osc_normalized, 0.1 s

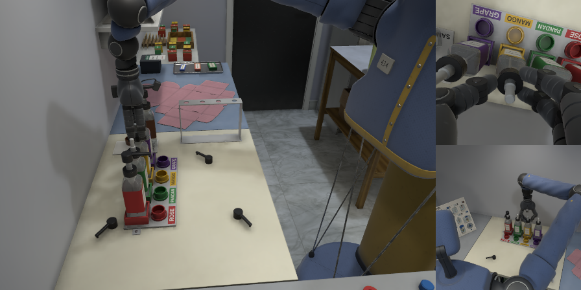R 858 -200 194, 0 -2 -100, 1 100 -2, 26, tips 0 -25 176, 15 23 178, -15 23 178. Base. Camera 848 684 710, -22 -80 -55, -96 26 0

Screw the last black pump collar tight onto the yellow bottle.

[-0.002, 0.003, 0.000, 0.000, 0.000, -0.295, 0.85, 0.000, 0.000, 0.000, 0.000, 0.000, 0.000, 0.000, 0.000, 0.000, 0.000, 0.000, 0.000]
